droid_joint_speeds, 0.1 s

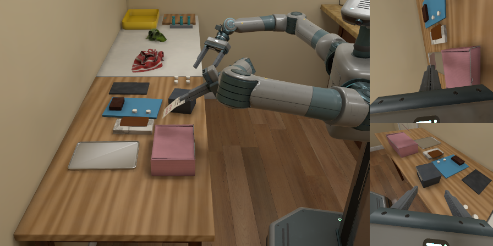R joints 100 70 -101 91 -52 52 -50, 680 -389 970, 41 62 -67, 84 -55 0, 90. L joints 107 24 -103 123 -138 96 19, 681 91 1034, 86 14 -50, -49 -8 -87, 0. Torso joints 615. Base. Camera 405 1389 1708, 18 -84 -51, -98 -20 -1

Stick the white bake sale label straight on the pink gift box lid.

[0.00, 0.00, 0.00, 0.00, 0.01, 0.01, -0.01, 0.30, 0.10, 0.32, -0.14, 0.15, 0.00, -0.07, -0.07, 1.00, -0.002, 0.000, 0.000, 0.00]
